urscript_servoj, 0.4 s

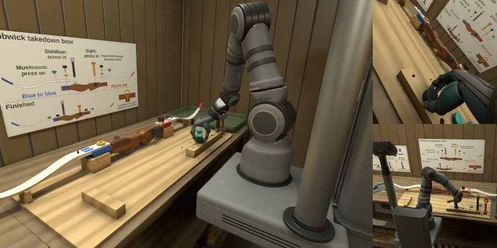R joints 7 16 -42 134 78 43 -125, 355 -175 63, 0 0 -100, 97 24 0, 24, tips 13 20 104, 21 56 105, 5 57 105. Torso joints 581. Base. Camera -30 577 388, 50 -82 -29, -85 -53 3
servoj([0.1246, 0.2832, -0.7280, 2.3382, 1.3570, 0.7540, -2.1767])
rq_move(179)
set_thumb([0.013, 0.020, 0.104])
set_index([0.021, 0.056, 0.105])
set_middle([0.005, 0.057, 0.105])
set_torso([0.581])
set_base([0.000, 0.000, 0.0000])

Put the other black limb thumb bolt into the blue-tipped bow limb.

servoj([0.0459, 0.1232, -0.7599, 2.3110, 1.1015, 0.7405, -1.9385])
rq_move(226)
set_thumb([0.016, 0.047, 0.095])
set_index([0.018, 0.041, 0.100])
set_middle([0.005, 0.046, 0.100])
